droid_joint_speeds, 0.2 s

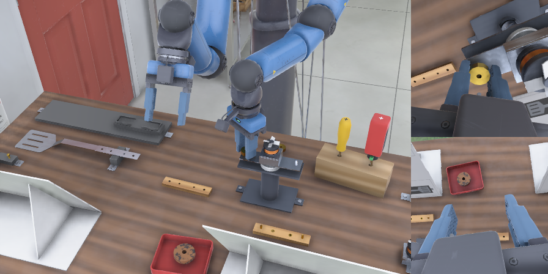R joints 25 22 123 0 -111 -2, 540 -428 320, 51 -24 -82, -39 -92 3, 66. L joints -47 47 51 0 -98 165, 493 -233 150, 0 0 -100, 89 46 0, 26. Torso joints 804. Base. Camera 1454 -437 1009, -77 8 -64, 15 99 -5

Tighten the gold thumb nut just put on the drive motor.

[0.00, 0.00, 0.00, 0.00, 0.00, 0.00, 0.30, 0.00, 0.00, 0.00, 0.00, 0.00, -0.59, 0.80, 0.000, 0.000, 0.000, 0.00]
